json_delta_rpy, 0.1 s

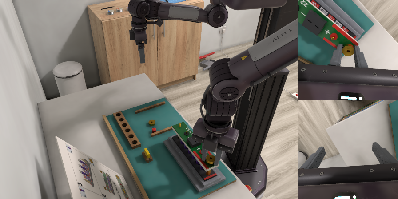R 423 -134 160, 0 0 -100, 0 100 0, 110. L 276 457 118, 0 0 -100, -81 58 0, 26. Base. Camera 487 922 717, -7 -79 -61, -99 11 -3

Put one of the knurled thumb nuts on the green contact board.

{"left": {"position": {"x": 0.1, "y": 0.1, "z": -1.0}, "rotation": {"roll": 0.0, "pitch": -0.1, "yaw": -9.0}, "grip": 0.00}}
